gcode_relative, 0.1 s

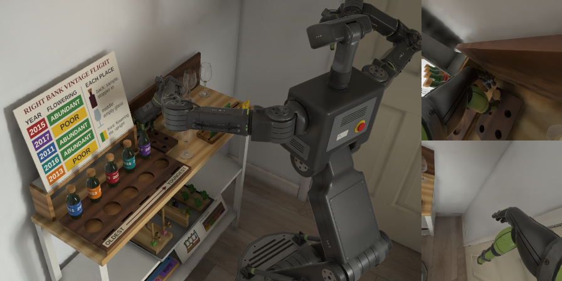R 365 -331 331, 0 0 -100, 96 -27 0, 96, tips 15 -12 123, 21 106 124, 4 106 125, -13 107 122, -28 104 102. L 566 408 55, 0 3 -100, -24 -97 -3, 36, tips 15 -21 125, 24 -73 126, 7 -72 125, -10 -40 66, -22 -39 59. Base. Camera -748 1101 1256, 60 -47 -65, -59 -81 4

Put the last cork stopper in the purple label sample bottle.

T2 G91 G1 X0.1 Y0.0 Z-4.4 A0.0 B0.0 C0.0 S35.9
